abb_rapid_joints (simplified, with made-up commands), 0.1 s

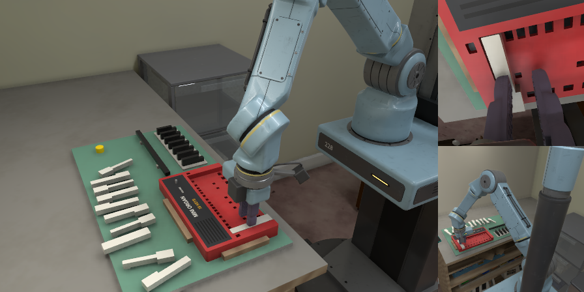R joints -8 44 15 102 -32 42 23, 556 157 47, 1 -3 -100, 2 -100 3, 18. Torso joints 524. Base. Camera 855 626 514, -39 -78 -49, -90 44 0
MoveAbsJ [-8.0,44.3,14.8,102.3,-31.6,42.0,23.5], v10, fine, tool0;
g_MoveTo 18.1;
Set_torso [524.4];
Set_base [0.0,0.0,0.0];

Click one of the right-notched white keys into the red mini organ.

MoveAbsJ [-8.1,43.5,14.8,102.2,-31.6,43.5,22.8], v40, fine, tool0;
g_MoveTo 14.1;
Set_base [0.0,0.1,0.0];
